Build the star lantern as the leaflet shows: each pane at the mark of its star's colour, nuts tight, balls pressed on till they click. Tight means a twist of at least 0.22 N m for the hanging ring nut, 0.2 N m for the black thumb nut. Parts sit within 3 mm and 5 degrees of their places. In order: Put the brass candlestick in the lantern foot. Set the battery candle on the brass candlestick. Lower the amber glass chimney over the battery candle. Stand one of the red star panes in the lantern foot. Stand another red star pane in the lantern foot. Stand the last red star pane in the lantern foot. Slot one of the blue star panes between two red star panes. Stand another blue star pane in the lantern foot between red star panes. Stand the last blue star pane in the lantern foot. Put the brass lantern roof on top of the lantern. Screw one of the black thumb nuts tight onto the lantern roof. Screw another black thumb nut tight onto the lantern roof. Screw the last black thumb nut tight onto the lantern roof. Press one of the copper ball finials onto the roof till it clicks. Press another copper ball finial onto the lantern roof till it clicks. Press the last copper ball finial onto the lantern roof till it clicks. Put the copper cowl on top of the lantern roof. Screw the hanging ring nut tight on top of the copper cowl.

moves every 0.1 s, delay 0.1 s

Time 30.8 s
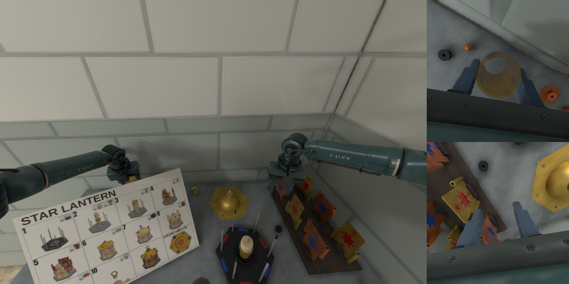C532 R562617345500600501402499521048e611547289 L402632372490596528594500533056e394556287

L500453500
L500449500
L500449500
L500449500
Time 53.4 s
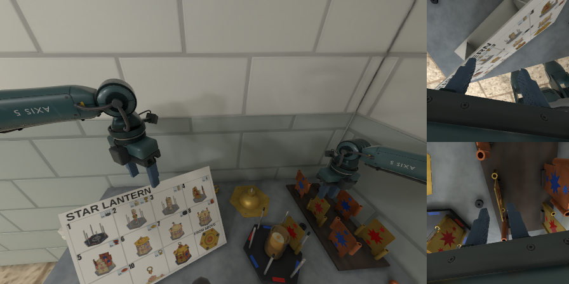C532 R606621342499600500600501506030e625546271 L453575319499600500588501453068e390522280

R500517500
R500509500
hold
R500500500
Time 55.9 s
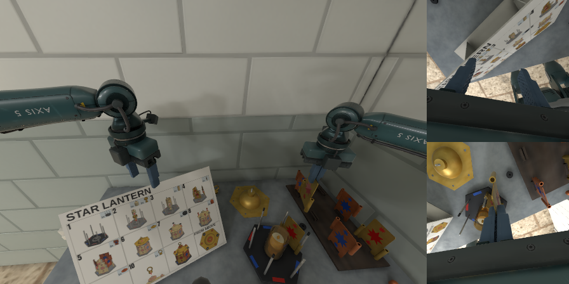C532 R575588332500600501597500474001e624538272 L453576319499600500588501453068e389522281

R447485483499515500500e483487523
R447485483499516501500e480484524
R448487484500516501500e477485525
R452497485500514500500e477489524
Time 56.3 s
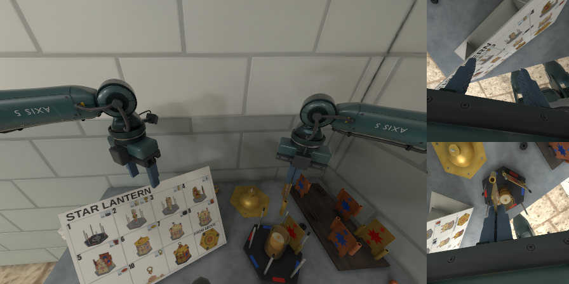C532 R552582325500600500588500452001e617532282 L453575319499600500588501453068e390522280

R460508488500512500500
R476516493500507501500
R492518497
R500513499
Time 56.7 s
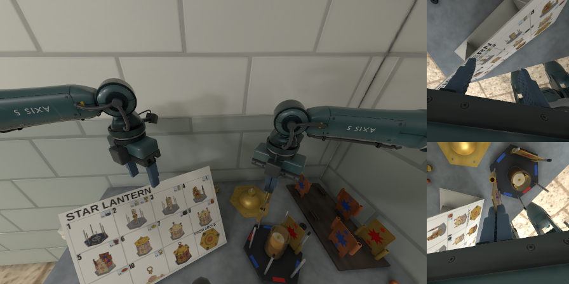C532 R538586320500600501581501441001e608530291 L453575319499600500588501453068e390522280

hold
hold
hold
hold
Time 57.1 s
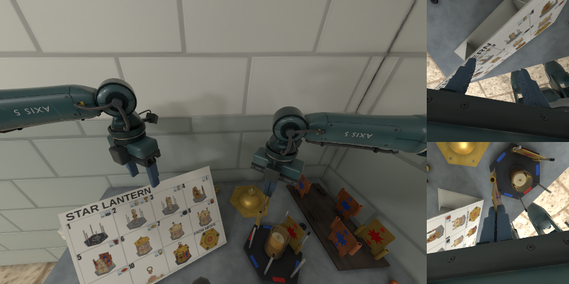C532 R538588320499600500581501441001e608531291 L453575319499600500588501453068e390522280

hold
R501499501
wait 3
R499500499
R497502499500501500500
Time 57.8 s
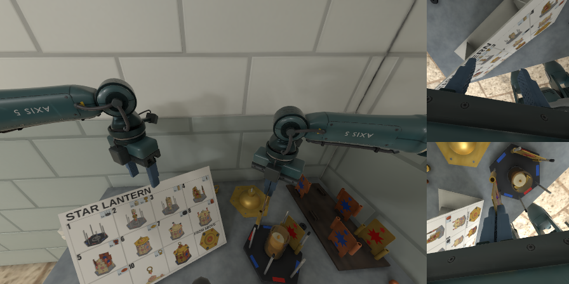C532 R539588320499600501581501441001e608531291 L453575319499600500588501453068e390522280

R497504499
R498504499
R499504499
R499505499
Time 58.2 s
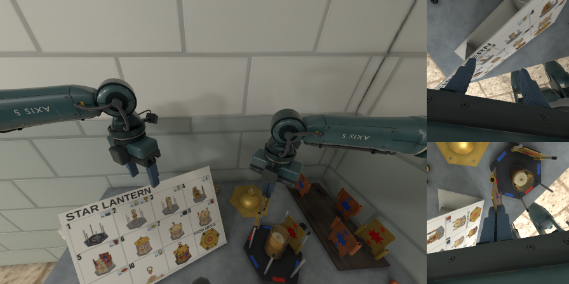C532 R537590320499600501580501440001e608532291 L453575319499600500588501453068e390522280

R499506499
R500505500
R500505500
R500505500
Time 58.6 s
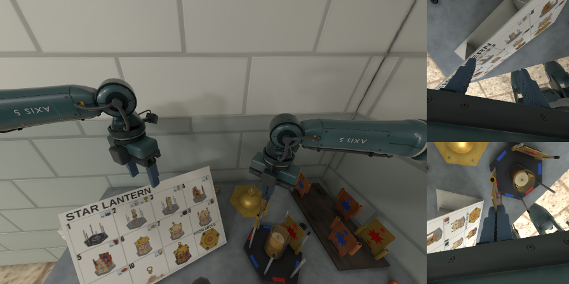C532 R537592320499600500580501440001e607533292 L453575319499600500588501453068e390522280

R500505500
R500505500499500500500
R500504499
hold
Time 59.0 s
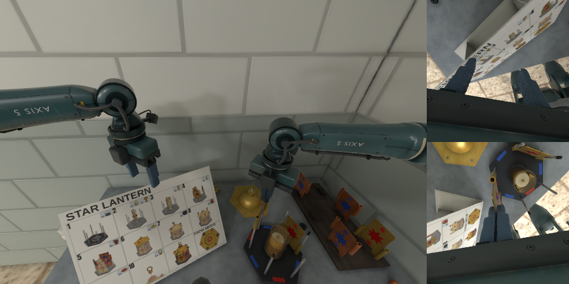C532 R537595320499600500580500440001e607534292 L453575319499600500588501453068e390522280

R500500500
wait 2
R500510500
R500522500
R500530500
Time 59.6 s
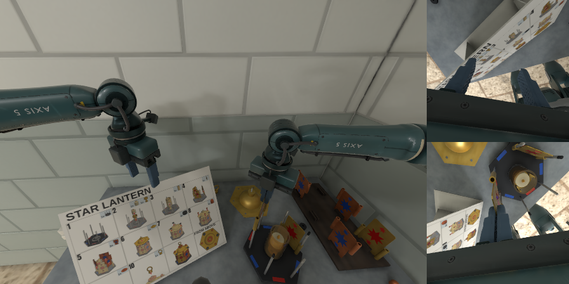C532 R537597320499600500580500440001e607535292 L453575319499600500588501453068e390522280

R500533500e499512503
R500535500501499500500e496512504
R500534500e496514504
R500533500e496514504
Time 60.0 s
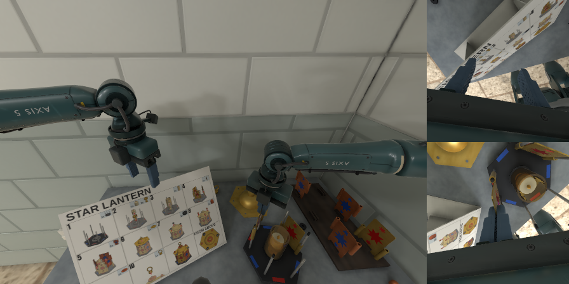C532 R537611320500600500580500441001e606540294 L453575319499600500588501453068e389522280

R500530500500500501500
R500523499
R500515499
R500507500
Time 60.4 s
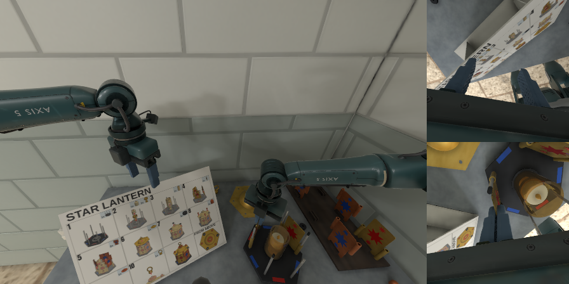C532 R537624320499600500581501441001e605546295 L453576319499600500588501453068e389522280

hold
hold
hold
R500500500500500500517
hold
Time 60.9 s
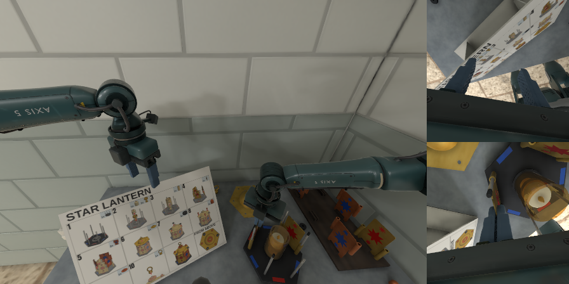C532 R537626320499600500581501441001e605547295 L453576319499600500588501453068e389522280

hold
hold
R500494500
R500484500
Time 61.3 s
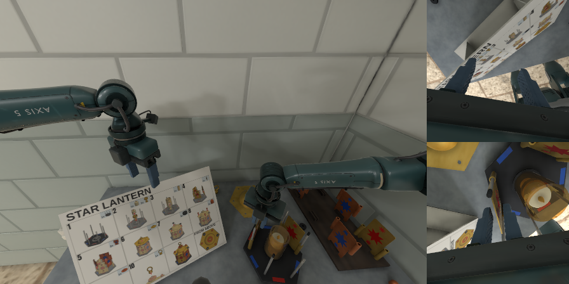C532 R537626320499600501581501441018e605547295 L453576319499600500588501453068e390522280

R505473499500499500500
R513465499500497500500
R526468498500495500505
R541480497500492500500
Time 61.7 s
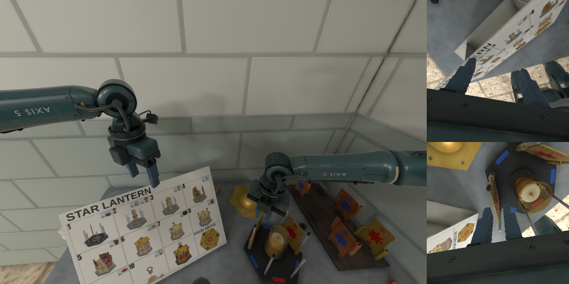C532 R540616320499600501582501442018e609543292 L453576319499600500588501453068e390522280

R551492497500490500500
R554498497499489500500
R554500497499489499500e525500459
R554501497500489499500e522502459
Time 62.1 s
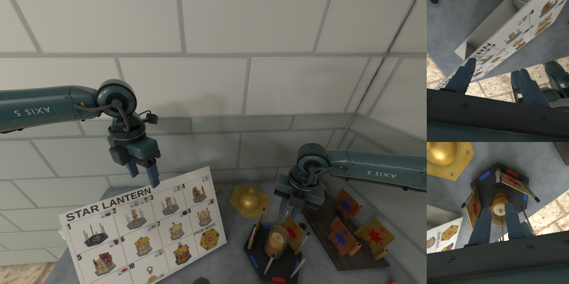C532 R560610319499600501589502454023e622542276 L453575319499600500588501453068e389522281

R553500497500489500500e518505459
R554501497500489499504
R554501497500489499500
R554500497500489500500
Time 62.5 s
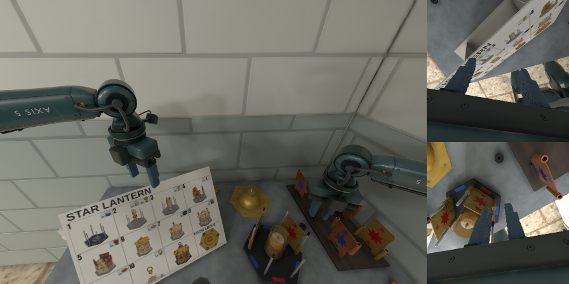C532 R584610317499600500595501469023e630544258 L453576319499600500588501453068e389522281

R554500497500489500500
R554500497501489499500
R554501497500489499500
R554501497500488499500
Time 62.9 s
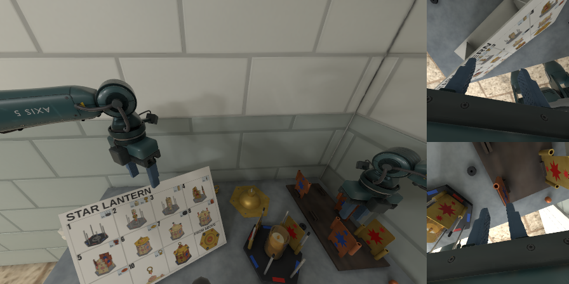C532 R608610316499600501599501485027e633546245 L453576319499600500588501453068e389522281

R553500498500489500506
R550500498500490500500
R540504498500492499500
R523511498500495499497
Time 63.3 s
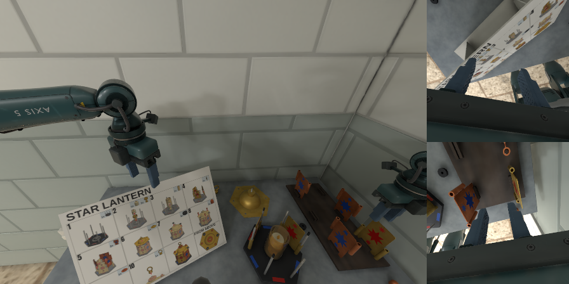C532 R631611314499600500600501502033e633546239 L453575319499600500588501453068e389522281

R509512499
R503507500
hold
hold
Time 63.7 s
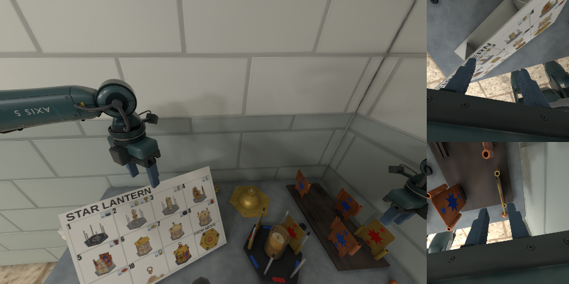C532 R637614314499600500600501506030e633546239 L453575319499600500588501453068e390522280

hold
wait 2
R502509501
R505518501
R504522501
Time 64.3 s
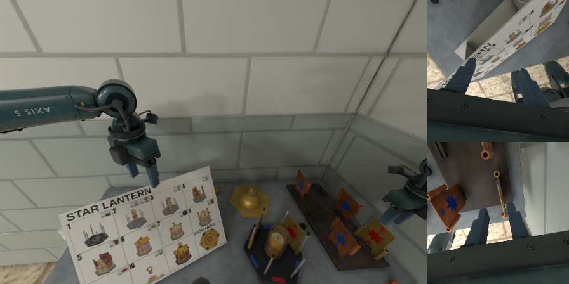C532 R638616314500600500600500506030e633546240 L453575319499600500588501453068e390522281

R502522500
R501520500
R501517500
R500510500
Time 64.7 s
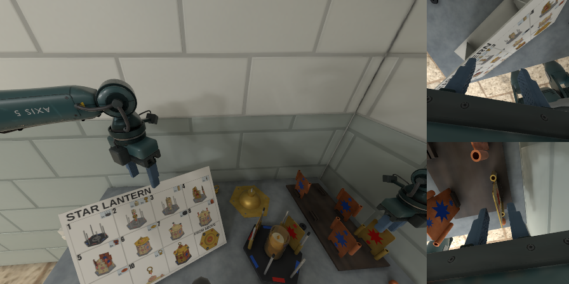C532 R639625314500600500600500506030e633546243 L453575319499600500588501453068e390522281

hold
hold
R500499500501500500470
hold
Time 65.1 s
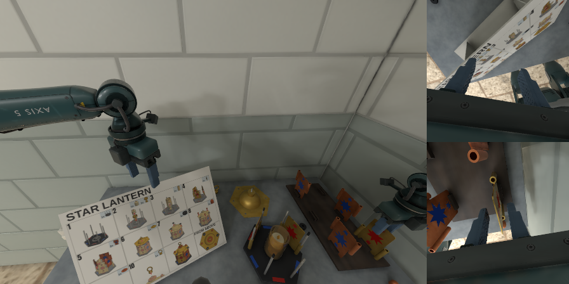C532 R639628314500600500600500506030e633547244 L453575319499600500588501453068e390522281

hold
hold
hold
hold
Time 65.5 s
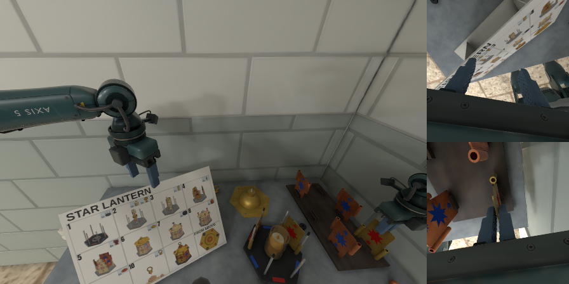C532 R639628314500600501600500506002e633547243 L453576319499600500588501453068e390522280

hold
hold
R500489500
R500477500
R500464501
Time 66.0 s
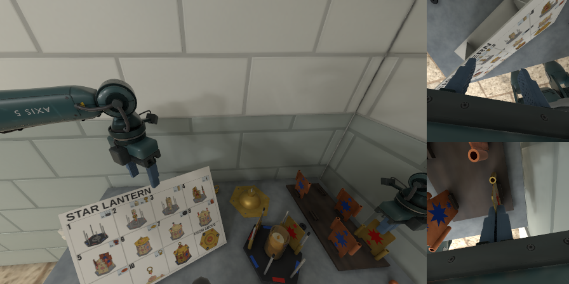C532 R639626314500600501600500506001e633546242 L453576319499600500588501453068e389522280

R499456501500499500500
R494453499500497500500
R487454497499494500500
R475459494500489500500
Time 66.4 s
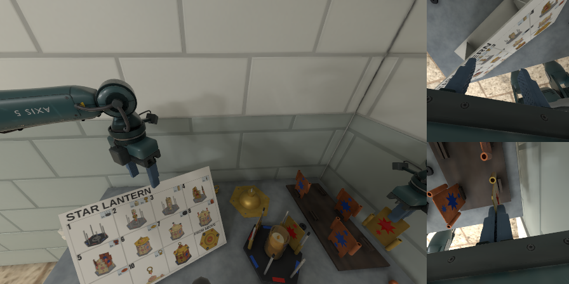C532 R638609314500600501600500508001e633546238 L453575319499600500588501453068e389522280

R464466492500483500500
R456476489500479500500
R450484488500477501500
R447488487500477501500
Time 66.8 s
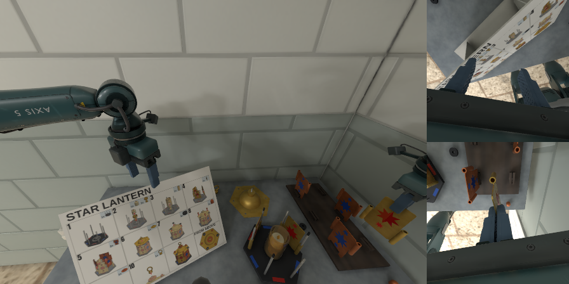C532 R624594310500600501595500531001e633545235 L453575319499600500588501453068e390522281

R447489487499476501500
R447489487499476501500
R447489487500476500500
R447489487500476501500
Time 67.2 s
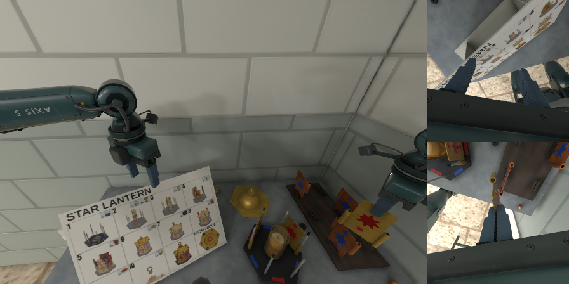C532 R601589305499600501579500562001e633545237 L453575319499600500588501453068e390522281

R447488487500476501500
R448489487500476501500
R447489487499476501500e493490538 Le500500500
R447489487499476501500e489486543
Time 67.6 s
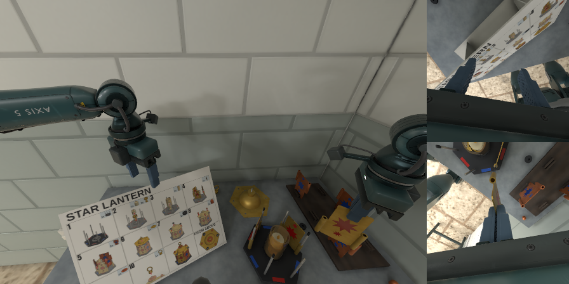C532 R578584299499600501552499586001e632543248 L453575319499600500588501453068e390522281

R449490488500476500500e485485546
R454501488500479500500e483488543
R462511490500483501500
R477518494499490501500
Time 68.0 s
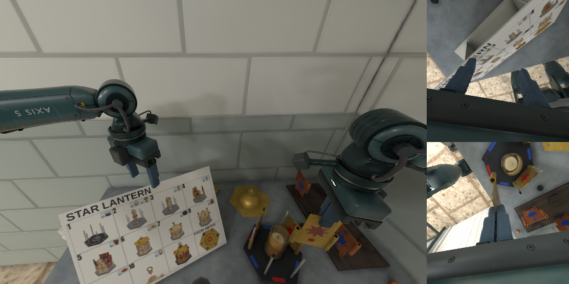C532 R557581294500600501520499598001e627538266 L453576319499600500588501453068e390522280

R491519498
R498512500
R500504500500500501500
hold
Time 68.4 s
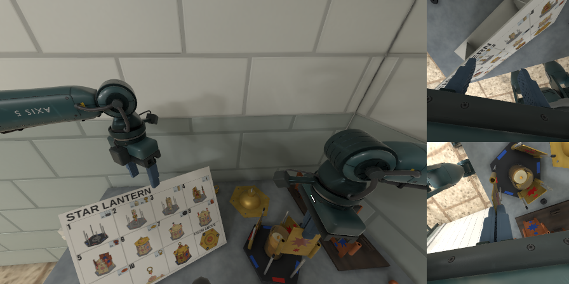C532 R551588293499600500511500599001e623539272 L453576319499600500588501453068e389522280

hold
hold
R498501500
R497502501
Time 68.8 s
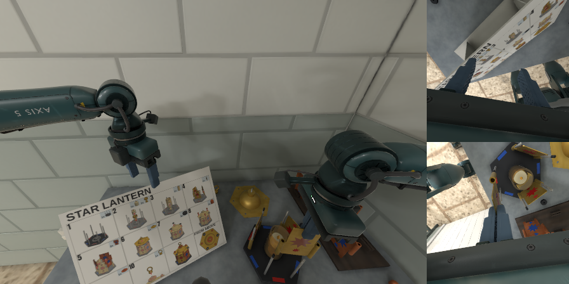C532 R551588293499600500511500599001e624539272 L453576319499600500588501453068e389522280

R497503501500500499500
R498503500
R499504500
R500505500
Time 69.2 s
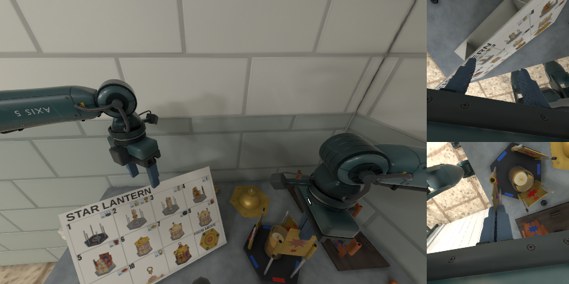C532 R550590293500600500511500599001e623539274 L453576319499600500588501453068e390522280

R500505499
R500504499
R500504500
R500504500
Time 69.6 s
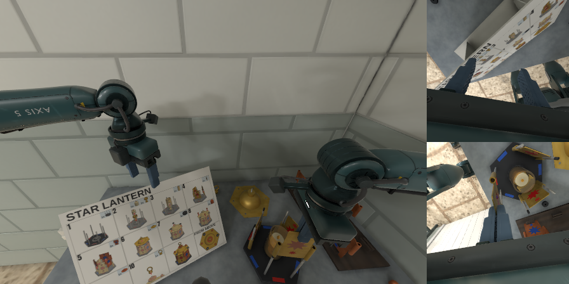C532 R550592293500600500511500599001e623540274 L453576319499600500588501453068e389522280

R500504500
R500505500
R500505500
R500504500
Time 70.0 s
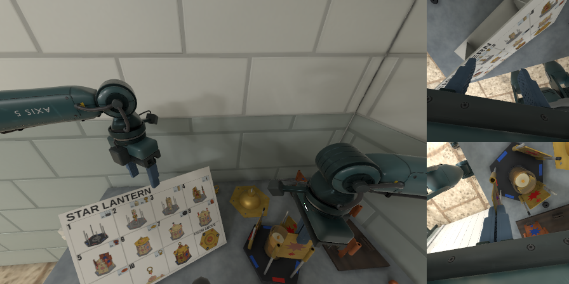C532 R550594293500600500511500599001e623541274 L453576319499600500588501453068e389522280

R500502500
hold
hold
R499510500
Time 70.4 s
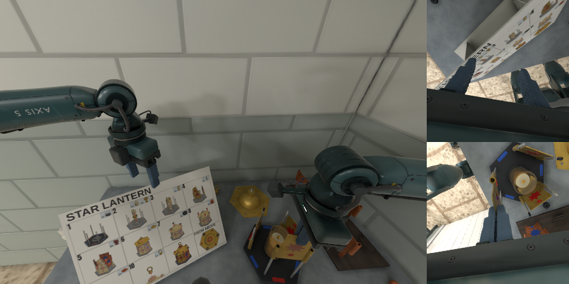C532 R550595293500600500511500599001e623541274 L453576319499600500588501453068e389522280

R499522500
R500529500
R500533499501499501500
R499535499e499510501
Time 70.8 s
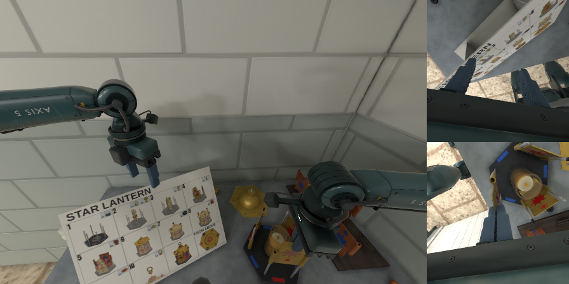C532 R550606293500600500511500599001e623545275 L453576319499600500588501453068e389522280

R499534499
R499532500
R499529500
R499522500
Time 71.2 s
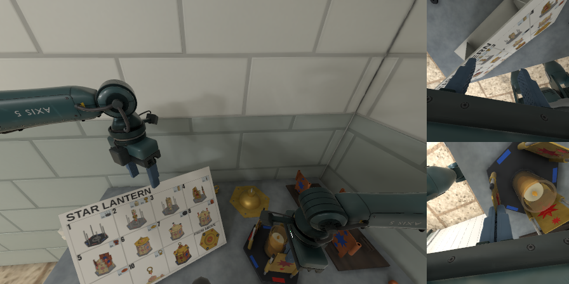C532 R550621293500600501511499599001e622550275 L453576319499600500588501453068e389522280

R499515499
R499507499
hold
hold
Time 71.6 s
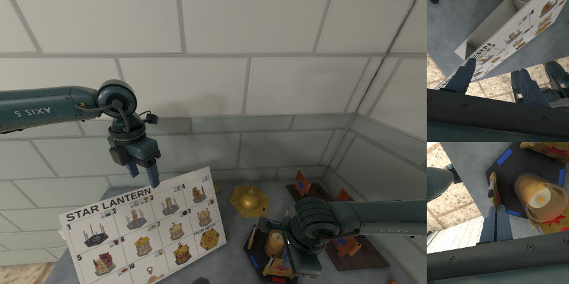C532 R550627293500600502511499599001e621553276 L453576319499600500588501453068e389522280

R499500500500500500517
hold
hold
hold
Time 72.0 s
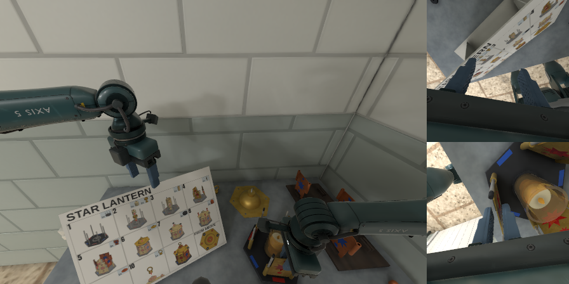C532 R549627293500600502511498599018e621553277 L453576319499600500588501453068e390522281

R500498500
R500489500
R501479500499501500500
R507470503500505500500
